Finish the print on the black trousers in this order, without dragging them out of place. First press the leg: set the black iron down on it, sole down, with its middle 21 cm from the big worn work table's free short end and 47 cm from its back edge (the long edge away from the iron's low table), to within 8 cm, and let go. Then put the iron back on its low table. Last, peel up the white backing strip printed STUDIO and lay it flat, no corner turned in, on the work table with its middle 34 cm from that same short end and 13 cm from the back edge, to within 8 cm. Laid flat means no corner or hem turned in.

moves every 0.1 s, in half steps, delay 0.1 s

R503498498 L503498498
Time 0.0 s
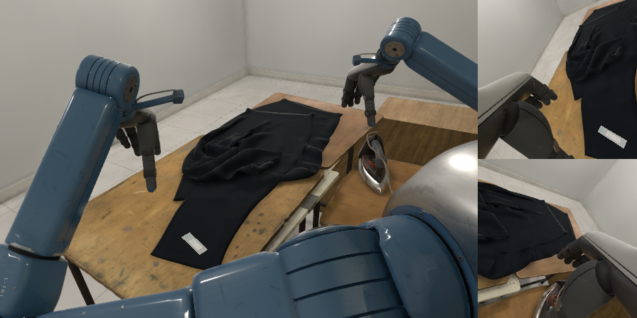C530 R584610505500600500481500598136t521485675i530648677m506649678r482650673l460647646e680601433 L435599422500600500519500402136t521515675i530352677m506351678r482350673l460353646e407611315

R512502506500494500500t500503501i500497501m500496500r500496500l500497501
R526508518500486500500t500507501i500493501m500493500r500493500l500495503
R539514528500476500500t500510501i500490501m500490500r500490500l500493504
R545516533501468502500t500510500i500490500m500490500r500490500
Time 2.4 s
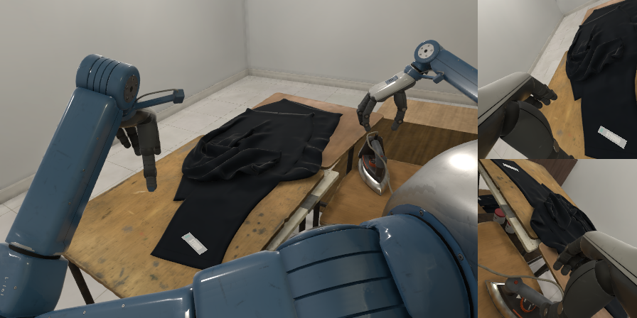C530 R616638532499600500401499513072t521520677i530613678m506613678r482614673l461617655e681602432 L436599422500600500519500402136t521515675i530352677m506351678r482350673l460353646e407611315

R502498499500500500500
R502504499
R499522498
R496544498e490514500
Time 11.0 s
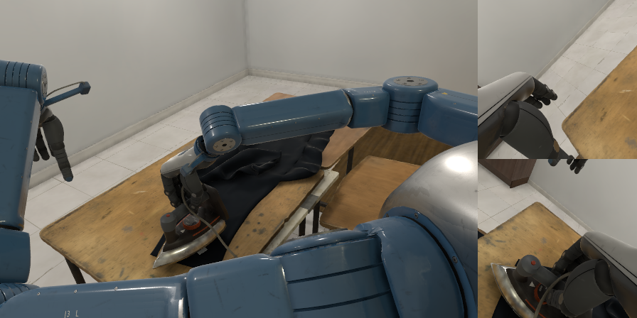C530 R451638427500600500417500556020t522545677i531586679m505586678r483586672l461580655e588574432 L370602436500600500564500423136t521515675i530352677m506351678r482350673l460353646e404600320

hold
hold
hold
hold
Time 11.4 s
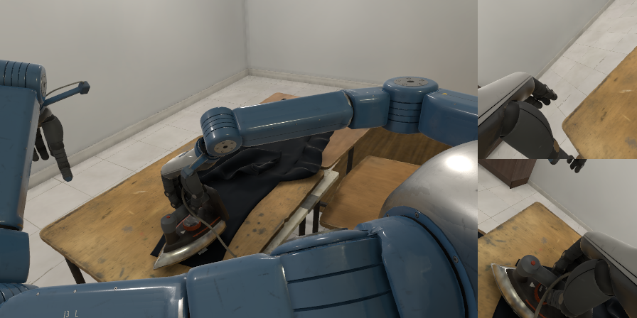C530 R451638427499600500417500556020t522545677i531586679m505586678r483586672l461580655e588575432 L369601436500600500564500423136t521515675i530352677m506351678r482350673l460353646e404600319

L503494498
R506492501 L505492496
hold
L506494498
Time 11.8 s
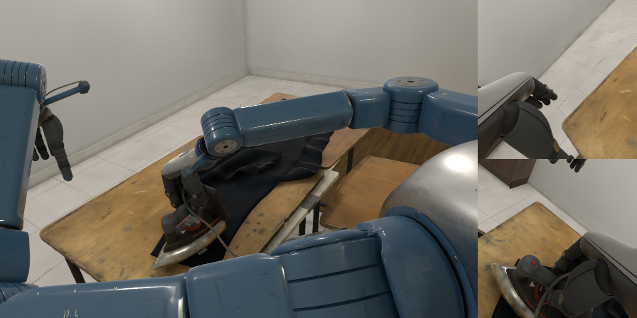C530 R452638427499600500417500556020t522545677i531586679m505586678r483586672l461580655e589575432 L370601436500600500564500423136t521515675i530352677m506351678r482350673l460353646e404600320

hold
R502490499 L503496498
hold
hold
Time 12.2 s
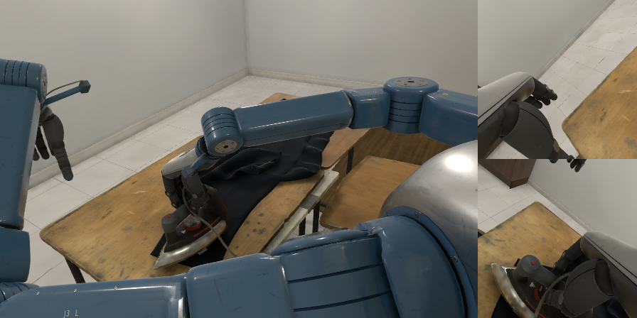C530 R451638428499600500417500556020t522545677i531586679m505586678r483586672l461580655e589575432 L370601436500600500564500423136t521515675i530352677m506351678r482350673l460353646e404600320

hold
hold
hold
hold
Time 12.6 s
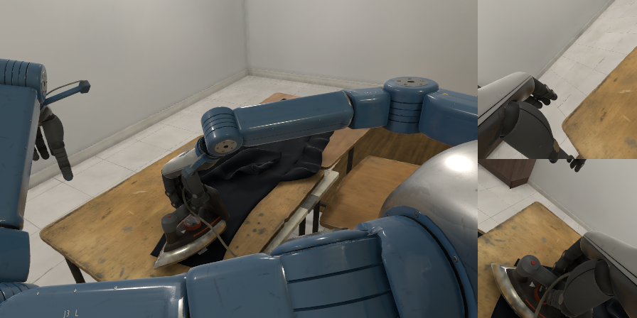C530 R451638428499600500417500556020t522545677i531586679m505586678r483586672l461580655e589575432 L370601436500600500564500423136t521515675i530352677m506351678r482350673l460353646e404600320

hold
hold
hold
hold
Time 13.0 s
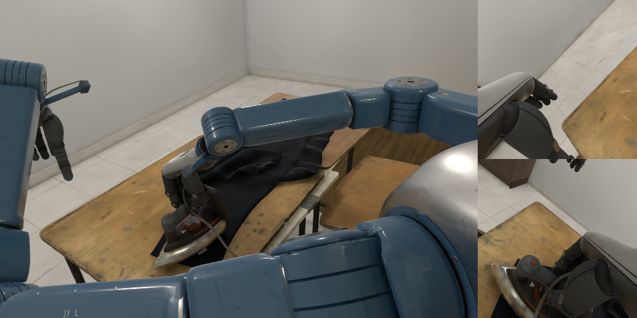C530 R451638428499600500417500556020t522545677i531586679m505586678r483586672l461580655e589575432 L370601436500600500564500423136t521515675i530352677m506351678r482350673l460353646e404600320

hold
hold
hold
R503490498
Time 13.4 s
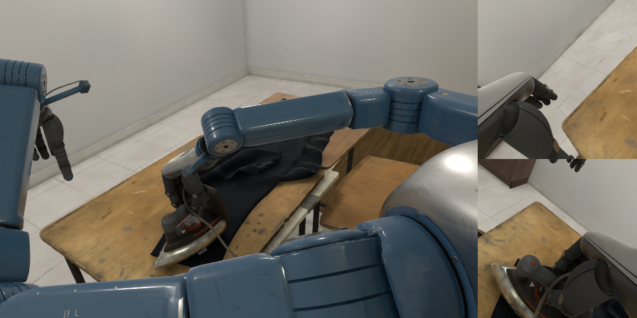C530 R451638428499600500417500556020t522545677i531586679m505586678r483586672l461580655e589575432 L370601436500600500564500423136t521515675i530352677m506351678r482350673l460353646e404600320

hold
hold
R503492498
R503496498
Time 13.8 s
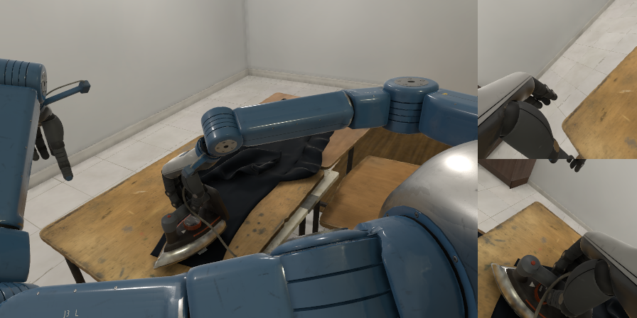C530 R452638428499600500417500556020t522545677i531586679m505586678r483586672l461580655e589575432 L370601436500600500564500423136t521515675i530352677m506351678r482350673l460353646e404600320

R503502498
R502504499
R502504499
R503502498
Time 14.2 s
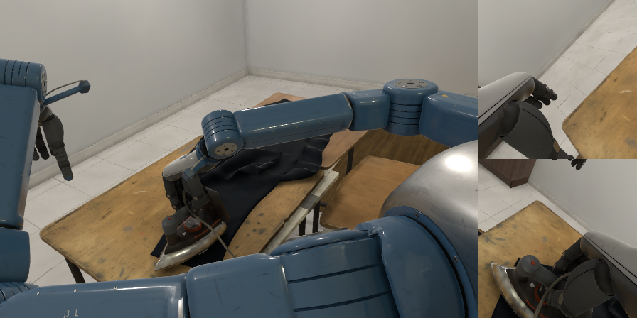C530 R451640428499600500417500556020t522545677i531586679m505586678r483586672l461580655e589576432 L370601436500600500564500423136t521515675i530352677m506351678r482350673l460353646e404600320

R503502498
R503502498
R503502498
R503502498
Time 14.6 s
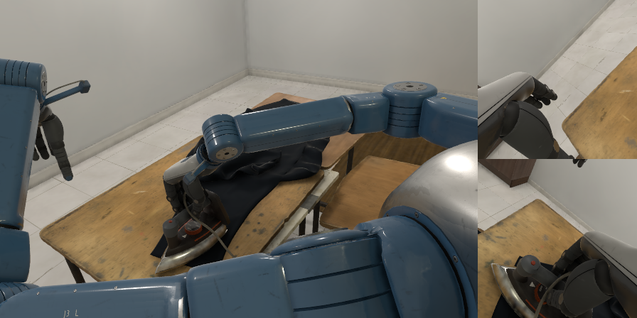C530 R452643428499600500417500556019t522545677i531586679m505586678r483586672l461580655e589577432 L370601436500600500564500423136t521515675i530352677m506351678r482350673l460353646e404600320

R502504499
R502508499
R503490498
hold
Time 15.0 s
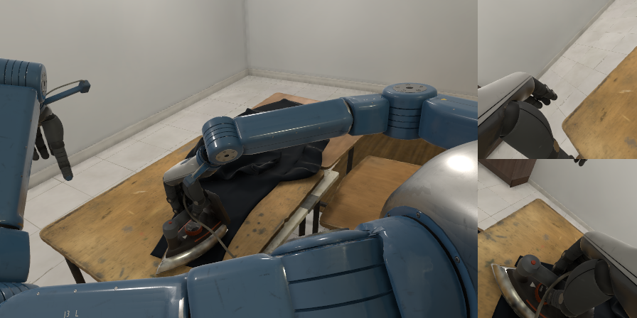C530 R452644427500600500417500556016t522547676i531585679m505584678r483586672l461581655e588578432 L370601436500600500564500423136t521515675i530352677m506351678r482350673l460353646e404600320

Ri498478492m501491496r500497499l500498499
hold
R503488498
hold
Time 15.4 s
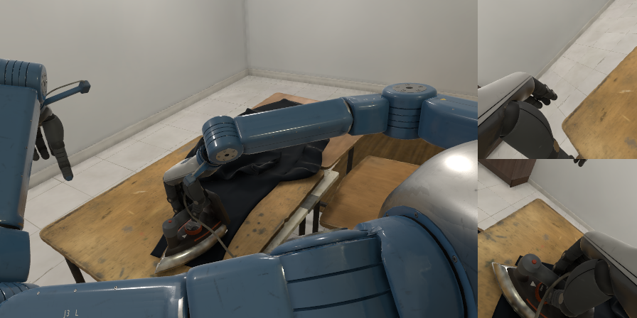C530 R452643427500600500417500556016t522547676i530585679m506584678r483586672l461579654e589578432 L370601436500600500564500423136t521515675i530352677m506351678r482350673l460353646e404600320

R502496499t502530489i499482493m500493497r500499499l500502501
Rt500512496i499497498m500503499r500506500l499508501
Rt499491500i500509499m500513500r500514500l500515501
Rt499483501i499510499m500511500l500519500
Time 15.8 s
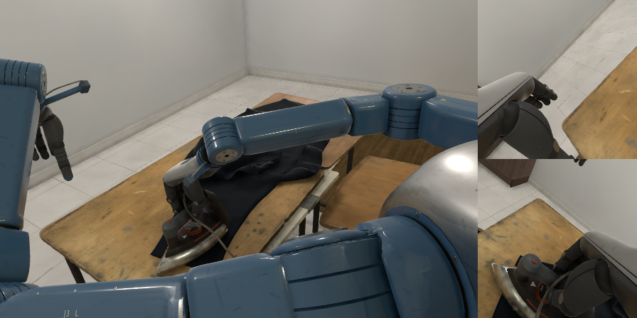C530 R451644427500600500417500556019t522547676i530587679m505588678r482590672l460584655e589579432 L370601436500600500564500423136t521515675i530352677m506351678r482350673l460353646e404600320

Rt499481500i500515499m500514500r500511500
Rt500486500m500508500l500512499
Rt500492499i500506500m500504500
Rt501495500l500504500
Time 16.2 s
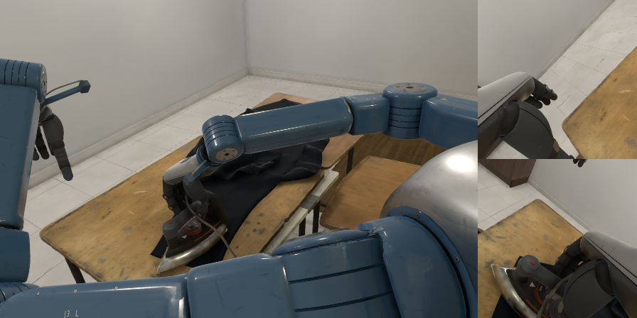C530 R451643428499600500417500556054t521528676i530603678m505603678r482603672l461604655e589578432 L370601436500600500564500423136t521515675i530352677m506351678r482350673l460353646e404600320

Rt501498500
Rt501500500i500499500
Rt501502500
Rt501503501
Rt500503501
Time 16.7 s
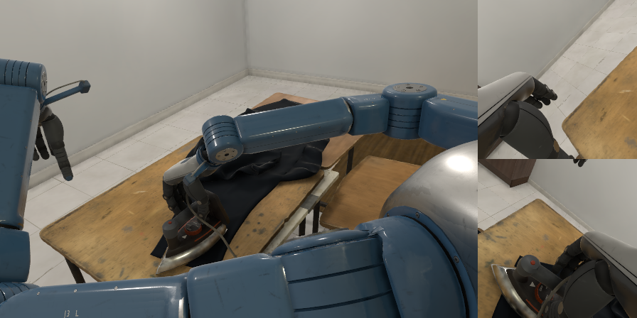C530 R451643427499600500417500556055t521526676i529602678m505602678r482603672l461606655e589578432 L370601436500600500564500423136t521515675i530352677m506351678r482350673l460353646e404600320

Rt500503501
hold
hold
R502496496t500501500
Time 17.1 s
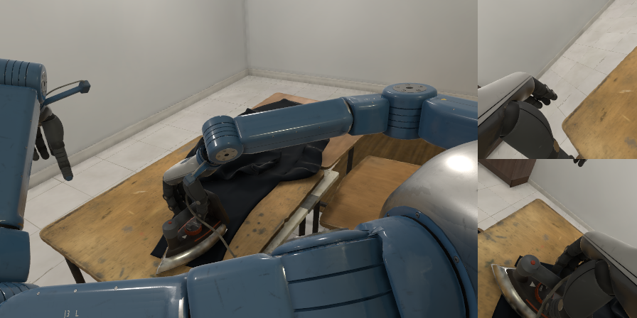C530 R452643427500600500417500556051t521530677i530602678m505602678r482603672l461606655e589578432 L370601436500600500564500423136t521515675i530352677m506351678r482350673l460353646e404600320

hold
hold
hold
Rt501501499
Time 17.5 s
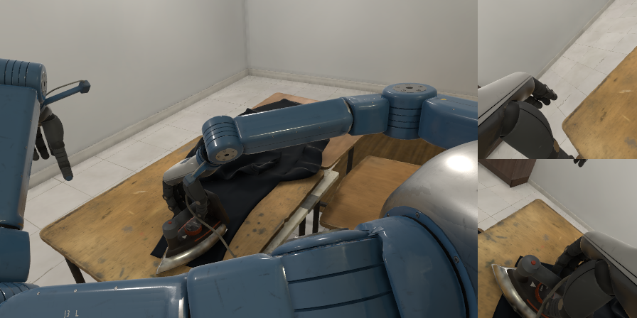C530 R451643427499600500417500556050t521531677i530602678m505602678r482603672l461606655e589578432 L370601436500600500564500423136t521515675i530352677m506351678r482350673l460353646e404600320

hold
hold
Li498500500m500514500r500505501
Rt501499500 Li495500500m500549489r500533498l501518507
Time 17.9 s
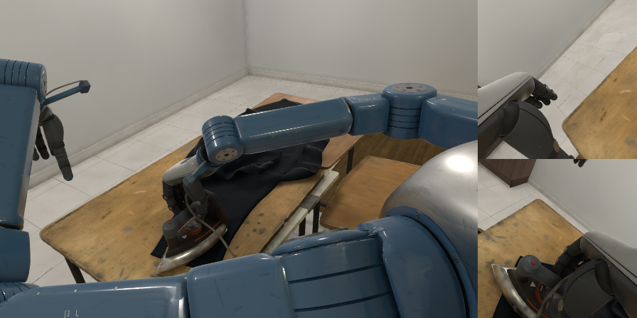C530 R451643427499600500417500556049t521532676i530602678m505602678r482603672l461606655e589578432 L370601436500600500564500423136t521515675i530352677m506351678r482350673l460353646e404600320

Li493500499m502577457r502580471l506560505
Li494500499m503565436r503581436l510587471
Lm503532449r502548429l507566437
Lm501507477r501511455l503526440
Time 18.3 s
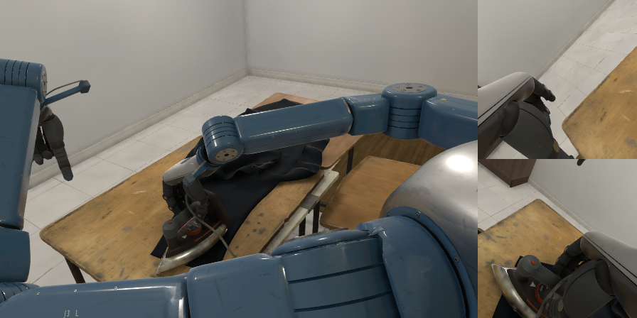C530 R451643427499600500417500556050t522531676i530602678m505602678r482603672l461606655e589578432 L370601436500600500564500424103t521516675i523352676m507431634r484432640l467419647e404600320

Lm500502491r501500484l500499471
Rt500499501 Lm500500494r501499496l501499495
Lr501500498l501500497
Ll501500497
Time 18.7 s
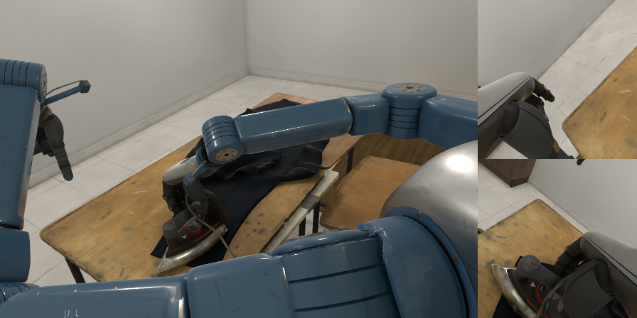C530 R451643427499600500417500556050t522531676i530602678m505602678r482603672l461606655e589578432 L370601436500600500564500423099t521516675i522352676m508439607r486443595l469445588e404600320

hold
Ll500499498
Ll500500499
hold
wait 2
